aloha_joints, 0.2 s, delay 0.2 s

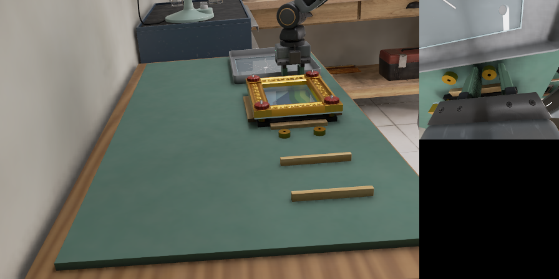R joints 15 33 95 0 52 -123, 530 -128 34, 0 0 -100, -96 -30 0, 34. Torso joints 431. Base. Camera 359 1165 448, 30 -86 -42, -95 -29 -8
[0.267, 0.568, 1.661, 0.001, 0.912, -2.138, 0.37, 0.431, 0.000, 0.000, 0.000]

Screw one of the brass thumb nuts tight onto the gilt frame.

[0.266, 0.573, 1.664, 0.001, 0.903, -2.137, 0.00, 0.431, 0.000, 0.000, 0.000]
